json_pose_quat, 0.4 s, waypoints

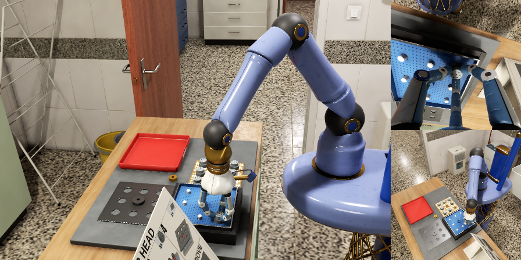R 408 255 84, 0 1 -100, 28 96 1, 19, tips 0 -17 146, 16 9 146, -14 8 146. Base. Camera 287 1148 841, 17 -86 -48, -98 -17 -5
{"arm": {"position": [0.408, 0.255, 0.084], "rotation": [0.002, 0.142, 0.990, 0.003], "gripper": 0.019, "thumb": [0.000, -0.017, 0.146], "index": [0.016, 0.009, 0.146], "middle": [-0.014, 0.008, 0.146]}, "base": [0.000, 0.000, 0.000]}

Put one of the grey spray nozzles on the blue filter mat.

{"arm": {"position": [0.408, 0.254, 0.091], "gripper": 0.023, "thumb": [0.000, -0.019, 0.146], "index": [0.019, 0.010, 0.146], "middle": [-0.017, 0.010, 0.146]}}
